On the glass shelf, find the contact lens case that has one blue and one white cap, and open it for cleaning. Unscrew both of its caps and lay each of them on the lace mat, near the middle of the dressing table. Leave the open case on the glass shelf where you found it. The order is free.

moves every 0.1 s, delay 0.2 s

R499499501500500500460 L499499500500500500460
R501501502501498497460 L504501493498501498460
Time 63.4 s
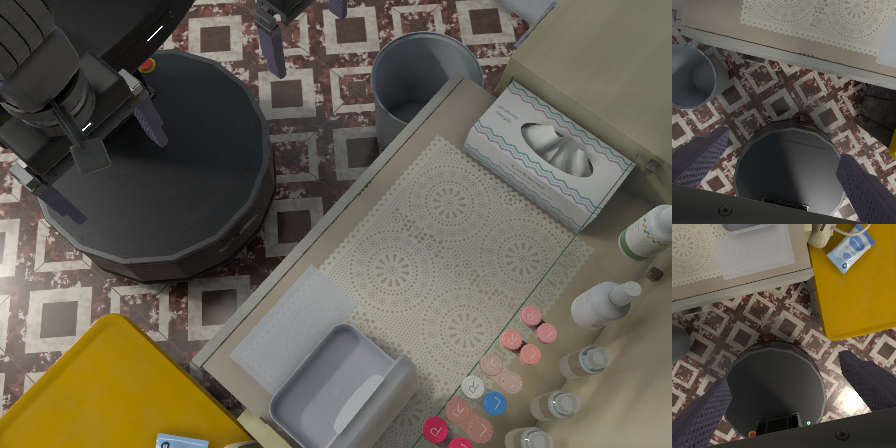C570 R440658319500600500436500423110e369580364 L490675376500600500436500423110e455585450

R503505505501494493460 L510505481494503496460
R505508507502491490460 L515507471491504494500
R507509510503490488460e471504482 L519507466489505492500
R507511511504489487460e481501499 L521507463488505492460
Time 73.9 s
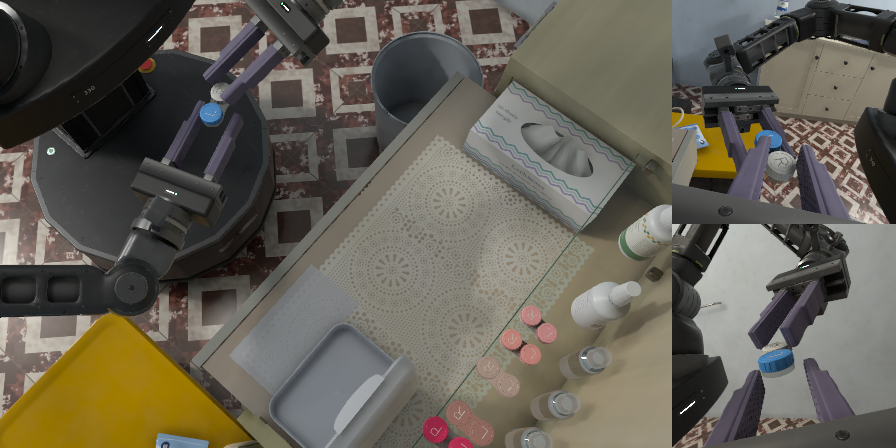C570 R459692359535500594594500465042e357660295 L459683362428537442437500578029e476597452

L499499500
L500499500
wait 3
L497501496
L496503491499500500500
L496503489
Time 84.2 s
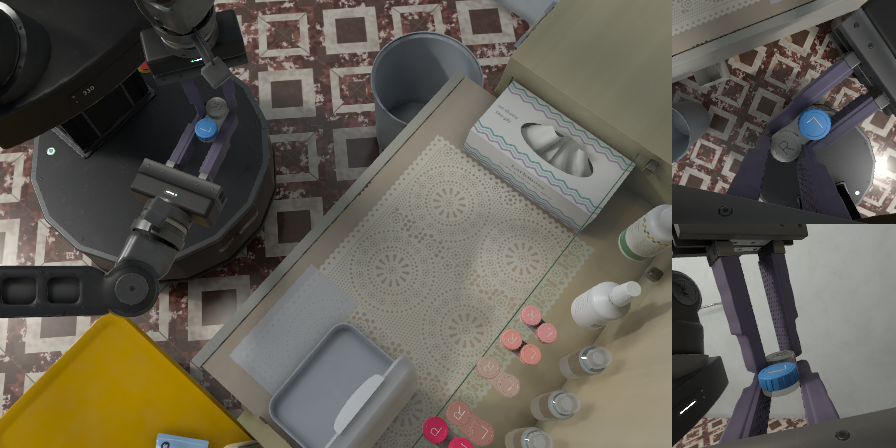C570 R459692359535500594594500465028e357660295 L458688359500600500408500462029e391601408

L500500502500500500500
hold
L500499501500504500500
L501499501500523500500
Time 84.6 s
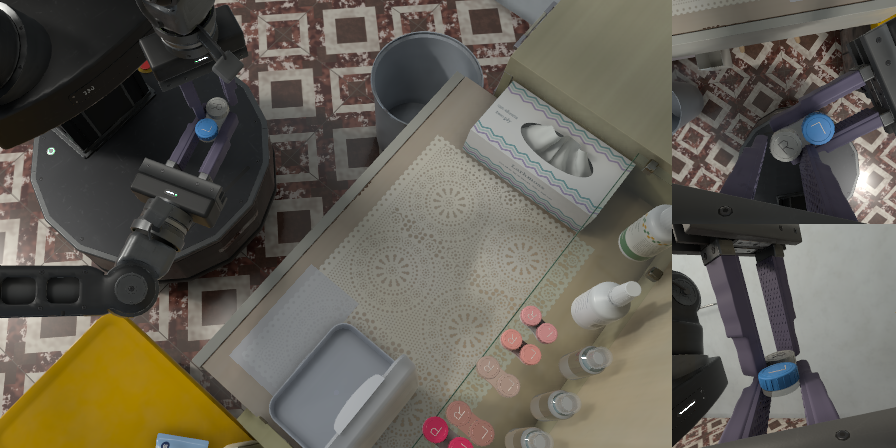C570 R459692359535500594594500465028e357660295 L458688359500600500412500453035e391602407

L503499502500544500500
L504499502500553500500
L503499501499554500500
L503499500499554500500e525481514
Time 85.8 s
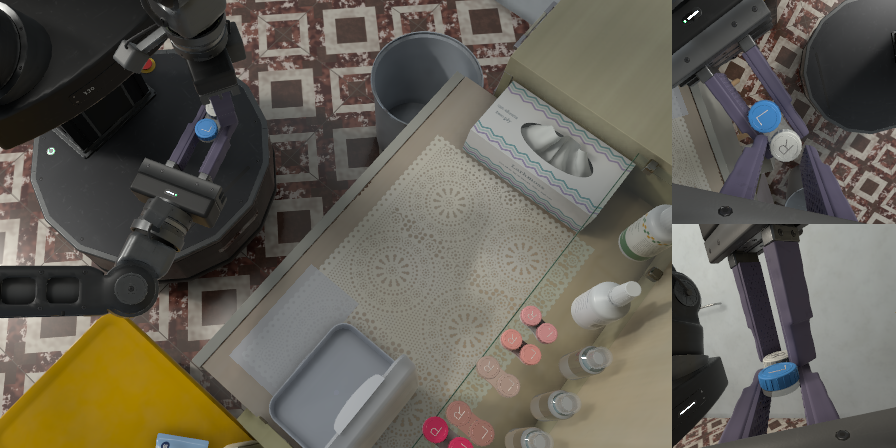C570 R459692359535500594594500465028e357660295 L460688358500600500463500593035e406590416

hold
L500499502
L499499502500496500500
L499499503500477500500
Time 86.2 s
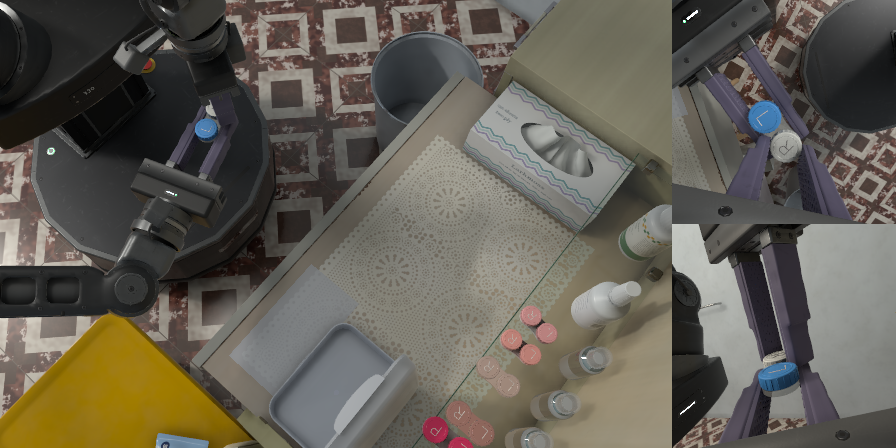C570 R459692359535500594594500465028e357660295 L460688358500600501463499593030e406590415

L498499504500456500500
L497499504500447499500
L497500503500446499500
L496500503500446500500e481517487
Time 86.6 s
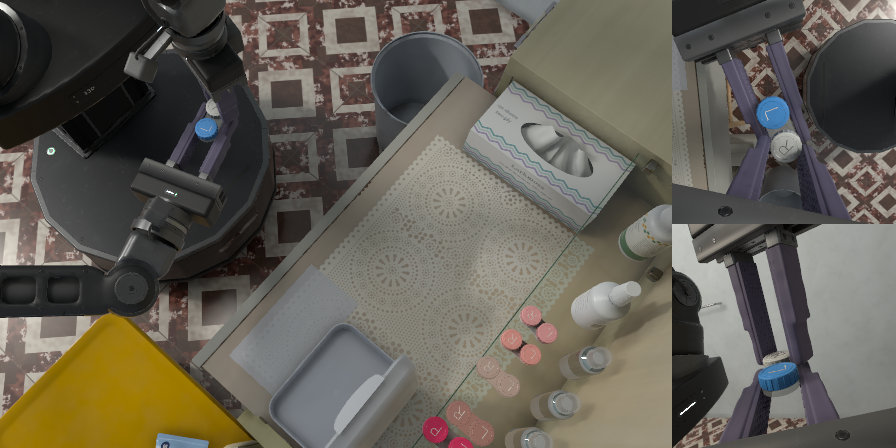C570 R459692359535500594594500465028e357660295 L460688359499600500433500574029e401593413

L496499502501446501500e490510493
L496500501501446500500e496504498
L497499501500450500500e494506497
L498496501500469500500
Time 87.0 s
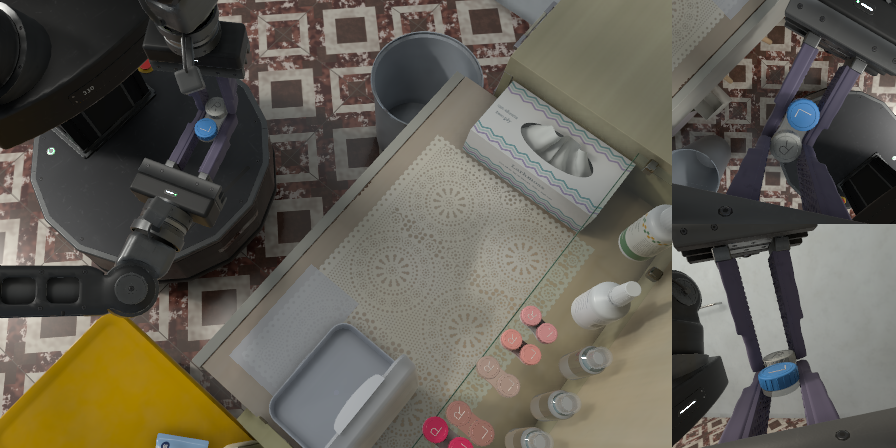C570 R459692359535500594594500465028e357660295 L458688360500600500400500500029e393599408

L499494501500489500500
hold
hold
hold
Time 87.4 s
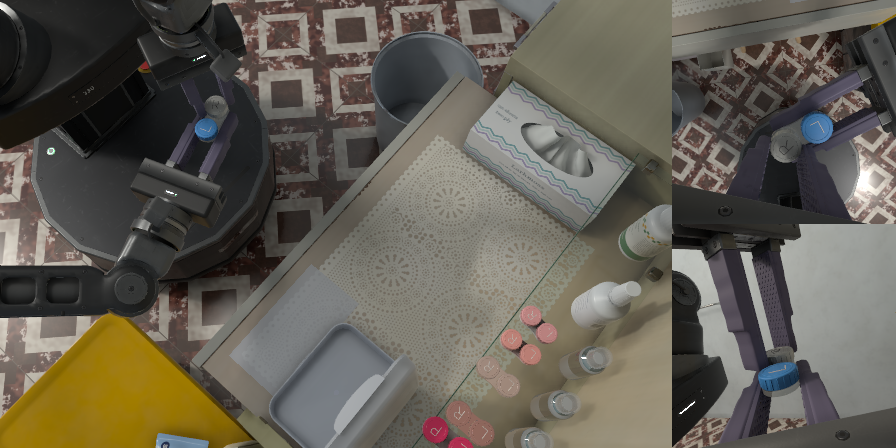C570 R459692359535500594594500465028e357660295 L458687359500600501412500453029e390602408

hold
L500499502
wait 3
L507492497499500500500
L515486491
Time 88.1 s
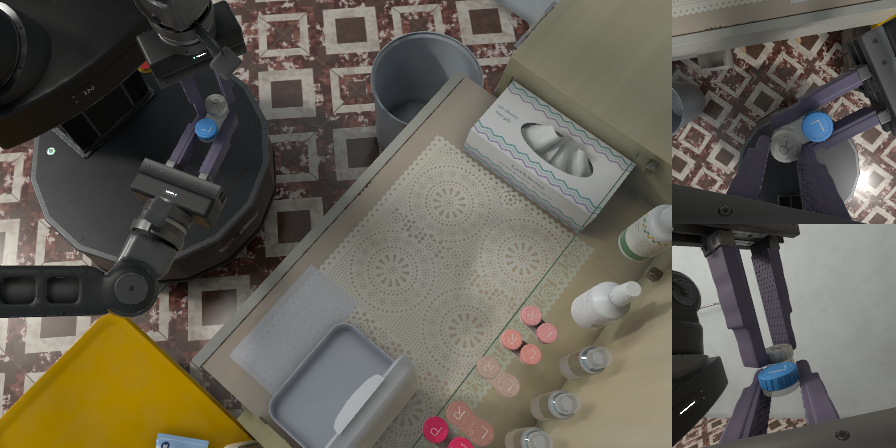C570 R459692359535500594594500465028e357660295 L458686360500600501412500453029e390601408

L528491481498500499500
L539498471497500498500
L545503467496500498500
L546507467495500498500
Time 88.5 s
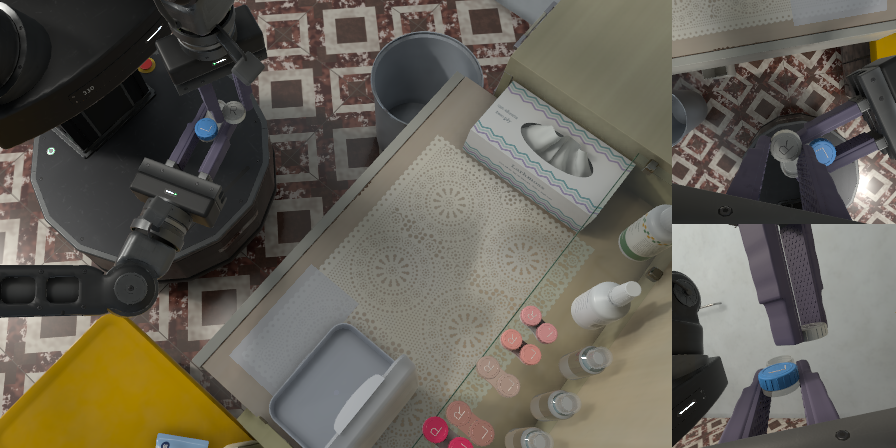C570 R459692359535500594594500465028e357660295 L467683353501600499412500453029e396601404

L546513467495500498500
L545520468495500497500
L542527470495499497500
L539532472495500498500
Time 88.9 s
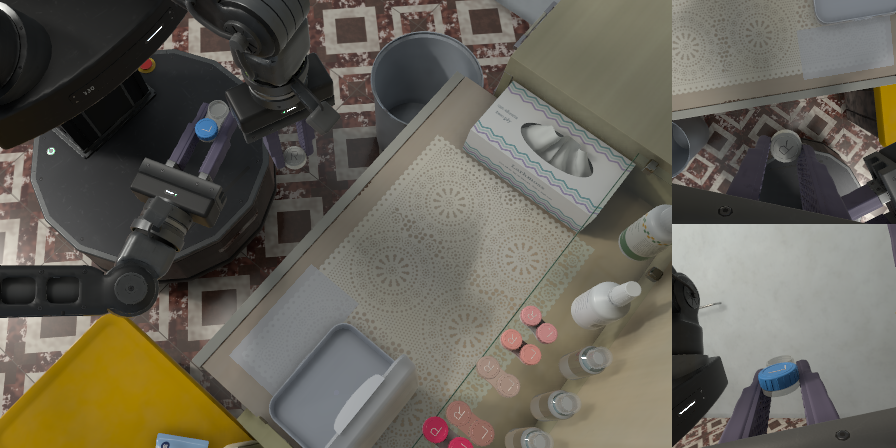C570 R459692359535500594594500465028e357660295 L487687338503600494412500453029e413607391

L537536473495500498500
L536539474495500498500
L535540474495500498500
L534540475495500498500
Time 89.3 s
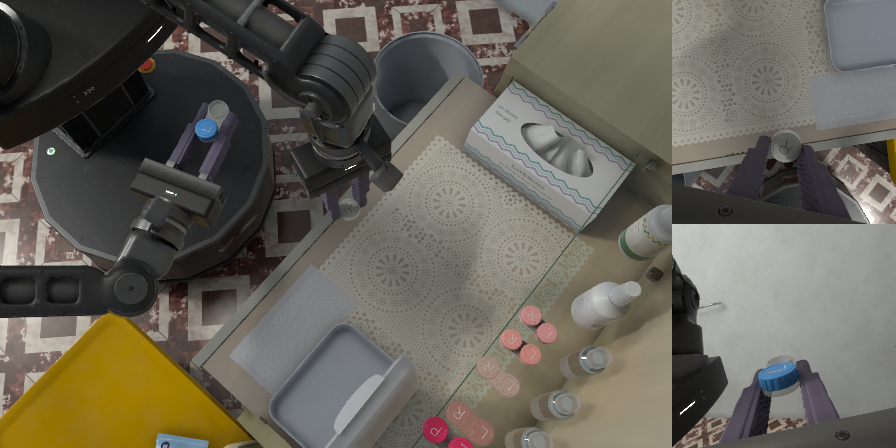C570 R459692359535500593593500465028e356660295 L505702326506599489412500453029e430618382

L532540477495500497500
L528539480
L521538485497500499500
L514538489497500499500
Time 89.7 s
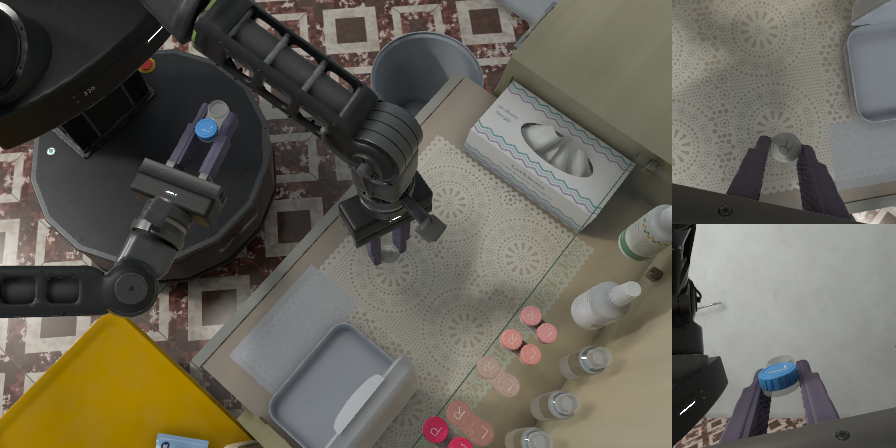C570 R459692359535500593593500465028e356660295 L520720316509598484412500453029e446634377

L509533493
L505527497
L502516499
hold
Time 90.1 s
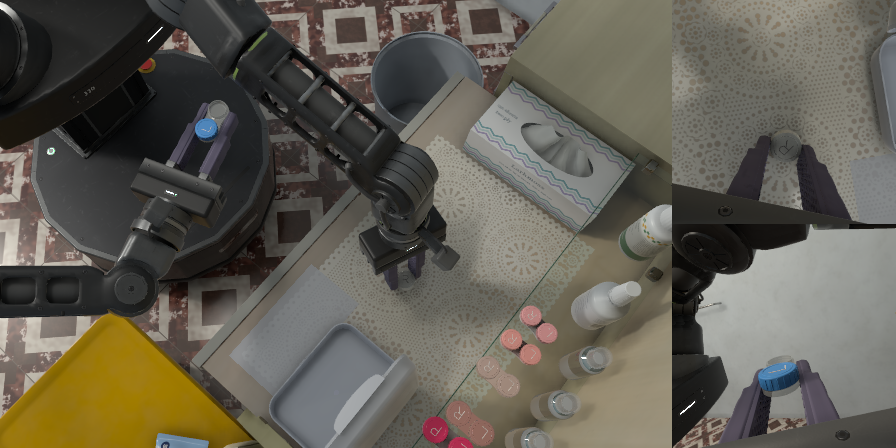C570 R459692359535500594594500465028e356660295 L526736311510598482412500453029e456648378

hold
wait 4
L500500501
hold
hold
